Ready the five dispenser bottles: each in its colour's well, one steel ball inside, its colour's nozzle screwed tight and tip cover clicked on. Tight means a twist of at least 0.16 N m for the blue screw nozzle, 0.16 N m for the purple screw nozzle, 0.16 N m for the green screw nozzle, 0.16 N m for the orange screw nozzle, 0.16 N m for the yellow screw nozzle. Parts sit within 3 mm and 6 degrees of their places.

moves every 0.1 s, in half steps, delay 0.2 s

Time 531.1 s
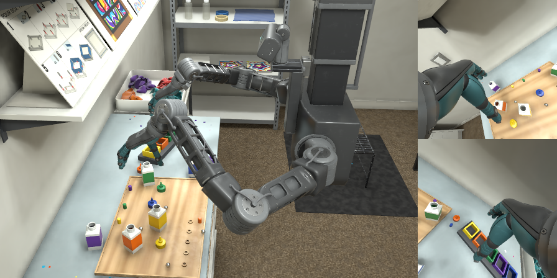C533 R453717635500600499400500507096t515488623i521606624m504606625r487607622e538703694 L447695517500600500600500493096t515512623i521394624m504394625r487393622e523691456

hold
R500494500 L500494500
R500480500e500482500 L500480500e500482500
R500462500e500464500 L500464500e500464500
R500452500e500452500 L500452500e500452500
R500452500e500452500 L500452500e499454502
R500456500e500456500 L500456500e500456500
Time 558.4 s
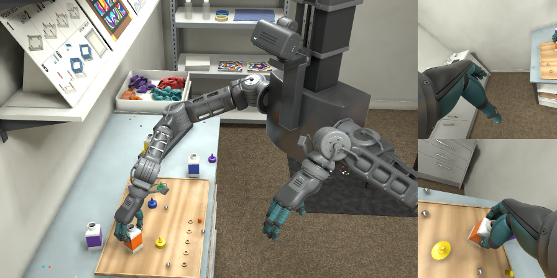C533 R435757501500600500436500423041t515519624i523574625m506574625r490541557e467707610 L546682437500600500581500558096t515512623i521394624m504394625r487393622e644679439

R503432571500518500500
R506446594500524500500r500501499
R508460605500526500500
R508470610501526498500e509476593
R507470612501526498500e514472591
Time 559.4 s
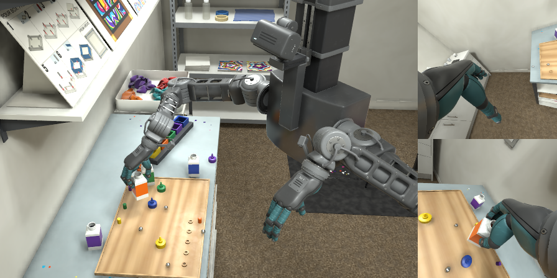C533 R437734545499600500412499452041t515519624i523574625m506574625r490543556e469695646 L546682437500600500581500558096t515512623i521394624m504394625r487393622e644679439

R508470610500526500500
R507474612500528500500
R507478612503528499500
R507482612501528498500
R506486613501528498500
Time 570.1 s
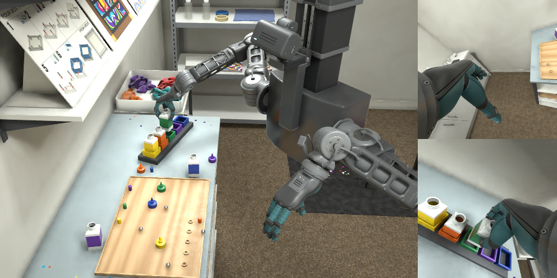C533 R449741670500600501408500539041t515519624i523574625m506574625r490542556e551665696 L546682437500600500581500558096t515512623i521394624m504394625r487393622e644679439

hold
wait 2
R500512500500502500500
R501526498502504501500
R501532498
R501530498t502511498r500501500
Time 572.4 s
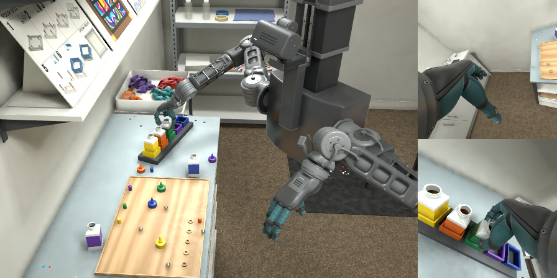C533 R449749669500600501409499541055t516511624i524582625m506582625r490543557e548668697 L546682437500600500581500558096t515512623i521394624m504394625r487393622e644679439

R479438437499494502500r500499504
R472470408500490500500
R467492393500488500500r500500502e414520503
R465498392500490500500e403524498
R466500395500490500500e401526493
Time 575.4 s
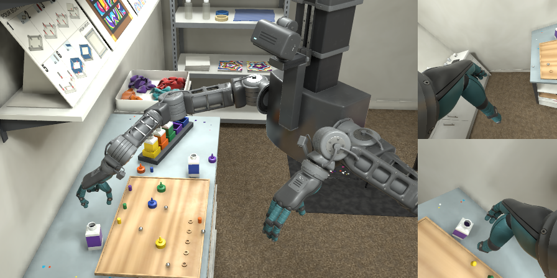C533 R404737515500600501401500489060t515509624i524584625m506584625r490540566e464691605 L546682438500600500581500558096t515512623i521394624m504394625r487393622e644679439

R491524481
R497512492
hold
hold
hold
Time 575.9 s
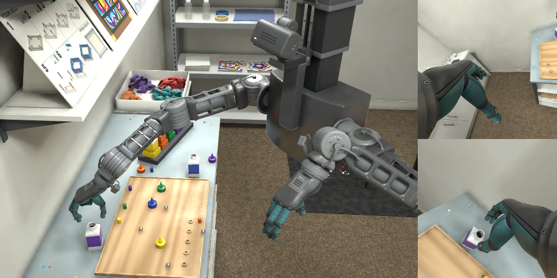C533 R402742505500600500401500486060t515509624i524584625m506584625r490540566e468692591 L546682437500600500581500558096t515512623i521394624m504394625r487393622e644678439

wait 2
R498522499498502499500
R497546501
R499564502
R500566500
R499560497
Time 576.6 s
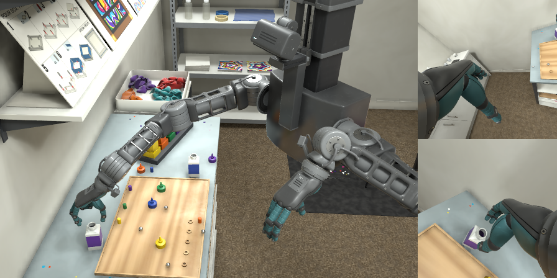C533 R401748506500600500401500487060t515509624i524584625m506584625r490540566e468694591 L546682437500600500581500558096t515512623i521394624m504394625r487393622e645678439

R501550498t500506500i500494500m500494500
R499532502t500513500i500488500m500488500
R499514502i500488500m500488500
Rt500502500i500497500m500499500
Rt500503500m500499499r500500499
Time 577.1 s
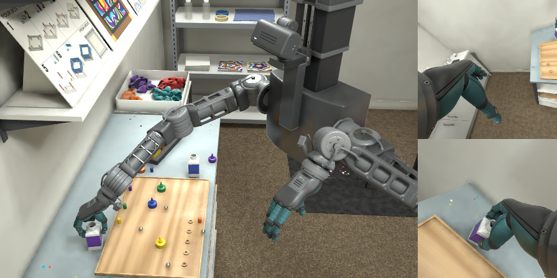C533 R401760505500600500401500487044t515517624i524576625m506576626r490540566e470700589 L546682437500600500581500558096t515512623i521394624m504394625r487393622e645678439

Rt501508498i499498499m500497498r500500497
Rt501511498i499496499m500495498
Rr500500497
Rt500510499i500494500m500494499r500500497
Rr500500497
Ri500494499r500500497
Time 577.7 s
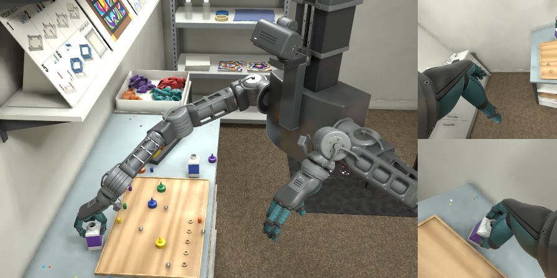C533 R401760505500600499401500487041t515519624i523575625m506575625r490540563e470700589 L546682437500600500581500558096t515512623i521394624m504394625r487393622e645678439

Rr500501497
hold
R500496500
R500474500t501511498r500501498
R500444500e490474509
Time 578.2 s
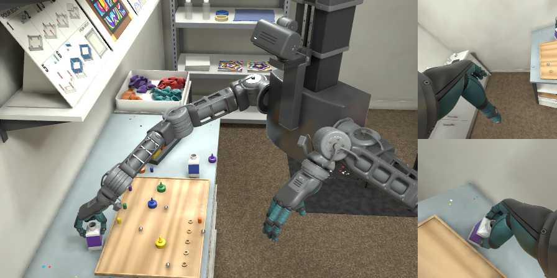C533 R401760505500600499401500487041t515518624i524574625m507574625r490541558e470700589 L546682437500600500581500558096t515512623i521394624m504394625r487393622e645678439

R499412497e487458510
R499394502r500501499e486454507
R502388505e487452510
R505392515501498498500e489456521
R510410543503494499500e484468554
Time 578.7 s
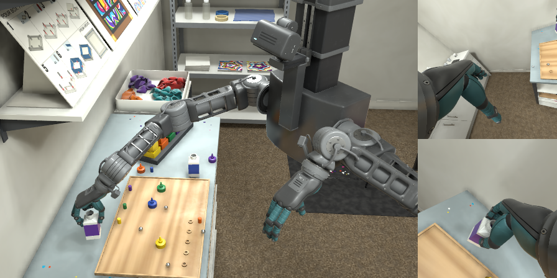C533 R401744505500600499401500487041t515519624i524574625m507574625r490542556e468693591 L546682437500600500581500558096t515512623i521394624m504394625r487393622e644679439

R517434572502490501500e480478594
R522466598500486500500
R526486609501484498500
R527498611501484498500
R528498609501484498500
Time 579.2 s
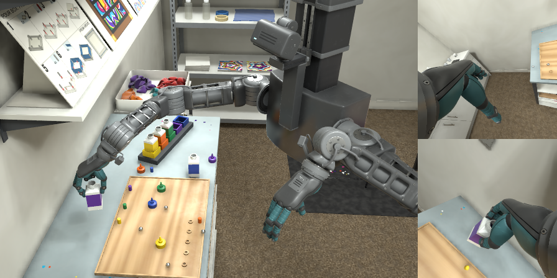C533 R404723519499600500402499480041t515519624i524574625m507574625r490543556e463686609 L546682437500600500581500558096t515512623i521394624m504394625r487393622e645678439

R527498611501484498500
R527498611501484498500
R527500611501484498500
R527498611501484498500
R527496611498484499500
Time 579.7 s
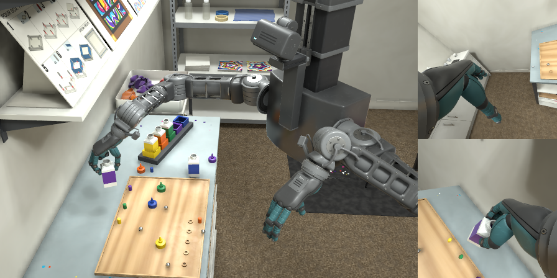C533 R411722548499600500406499466041t515519624i524574625m507574625r490543556e466687641 L546682437500600500581500558096t515512623i521394624m504394625r487393622e645678439

R525496610498484499500
R525498610501484498500
R526498609501484498500
R528496609500484500500
R527496611500484500500
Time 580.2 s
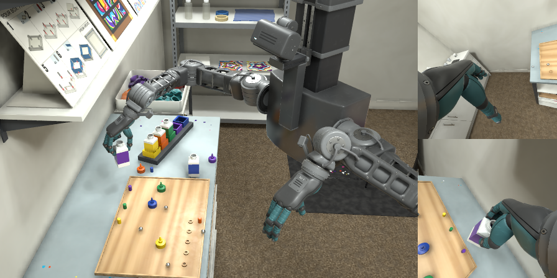C533 R417722577500600500412500453041t515519624i524574625m507574625r490543556e481683669 L546682437500600500581500558096t515512623i521394624m504394625r487393622e645678439

R526496609501484498500e585476562
R525496606501486498500e583480550
R521496589500488500500e572488539
R516498570500490500500
R509500536
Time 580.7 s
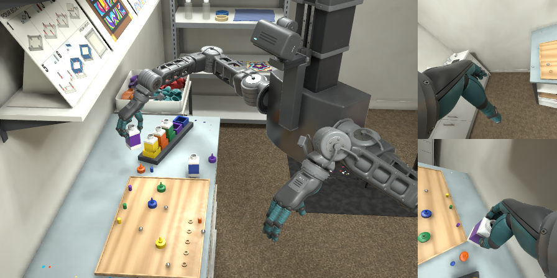C533 R423721605500600500419500441041t515519624i524574625m507574625r490543556e503676687 L546682437500600500581500558096t515512623i521394624m504394625r487393622e644679439

hold
R500500500
hold
B499501500
B492506500
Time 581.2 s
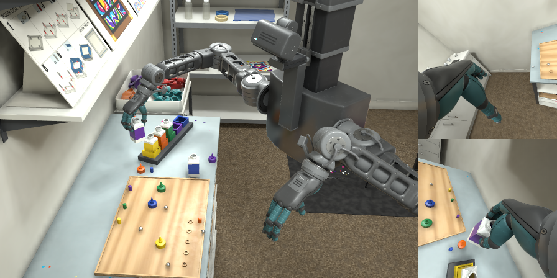C533 R425720614499600500422500437041t515519624i524574625m507574625r490543556e511675691 L546682437500600500581500558096t515512623i521394624m504394625r487393622e644679439

R500500500 B482515500
B473523500
B471523500
B479517500
hold
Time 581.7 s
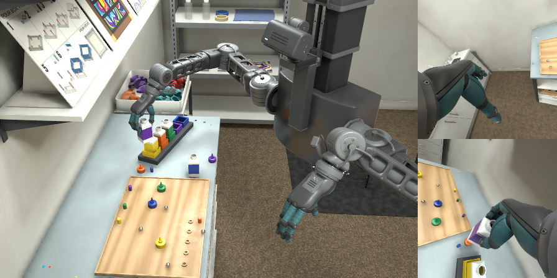C533 R436720613500600500422500437041t515519624i524574625m507574625r490543556e519675690 L557682437500600500581500558096t515512623i521394624m504394625r487393622e652679439

hold
hold
hold
hold
hold
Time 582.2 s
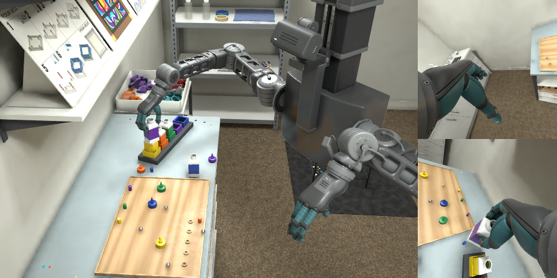C533 R440720613499600500422500438041t515519624i524574625m507574625r490543556e526675690 L561682437500600500581500558096t515512623i521394624m504394625r487393622e659679438

hold
hold
R502478510500504500500
R506458526500512500500
R513464556500522500500
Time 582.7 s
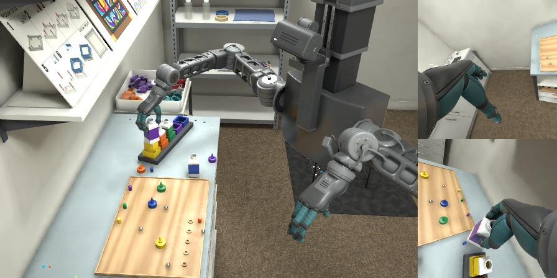C533 R440720613500600500422500438041t515519624i524574625m507574625r490543556e525675690 L561682436500600500581500558096t515512623i521394624m504394625r487393622e659679438

R519486578500532500500
R524502588500538500500
R523508590500540500500
R523510590501540498500e568494514
R522510592501538498500e563496509
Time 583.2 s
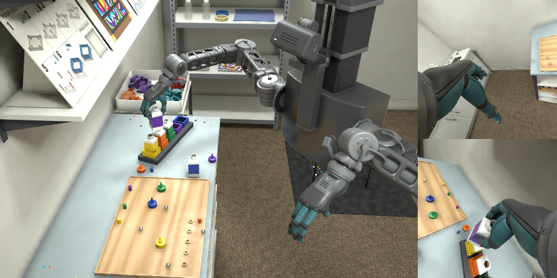C533 R444715630499600500409499459041t515519624i524574625m507574625r490543556e538672694 L561682436500600500581500558096t515512623i521394624m504394625r487393622e659679438

R522510592500538500500
R522512592500540500500
R523510590500540500500
R521512589500538500500
R522510592500538500500
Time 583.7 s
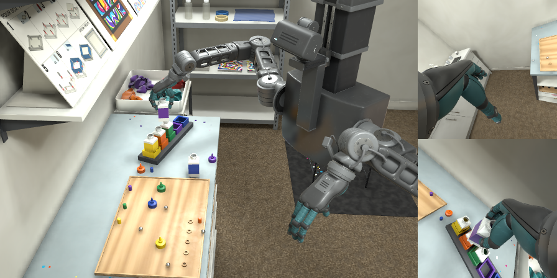C533 R449718654500600500400500494041t515519624i524574625m507574625r490543556e554669696 L561682436500600500581500558096t515512623i521394624m504394625r487393622e659679438

R522512592501538498500
R522520592501540498500e534496497
R521532585500538500500e525504498
R516560565500528500500
R510584543502518501500
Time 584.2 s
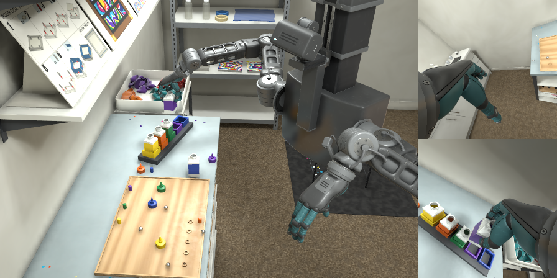C533 R455722678500600500404500529041t515519624i524574625m507574625r490543556e565667696 L561682436500600500581500558096t515512623i521394624m504394625r487393622e659679438

R505586519
R502566505500504500500
R500538500
R500516500
hold
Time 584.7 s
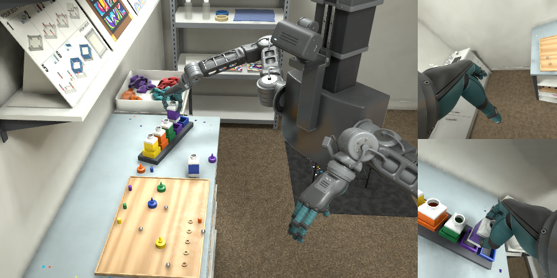C533 R456740686500600500408500540041t515519624i524574625m507574625r490543556e566669696 L561682436500600500581500558096t515512623i521394624m504394625r487393622e659679438

hold
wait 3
R498514499502500501500
R498526499504502502500
R499532497
R501528498e495514502
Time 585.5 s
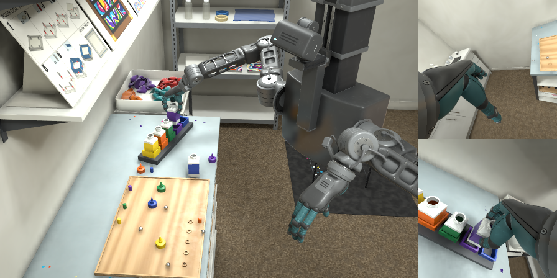C533 R456742686500600500408500540041t515519624i524574625m507574625r490543556e565669696 L561682436500600500581500558096t515512623i521394624m504394625r487393622e659679438

R502528501
R500528500
R500528500
R500524500
R500514500
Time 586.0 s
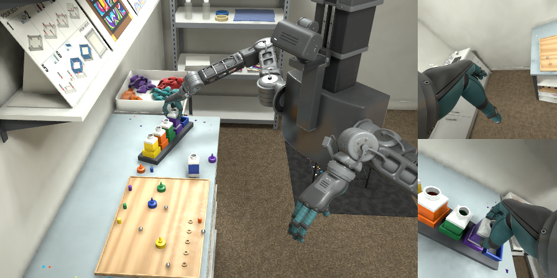C533 R456749686499600501409499541041t515519624i524574625m507574625r490543556e563672697 L561682436500600500581500558096t515512623i521394624m504394625r487393622e659679438

R500506500
hold
hold
Rt501509499i500496500m499497500
R500498500t500503500i500499500m500499500
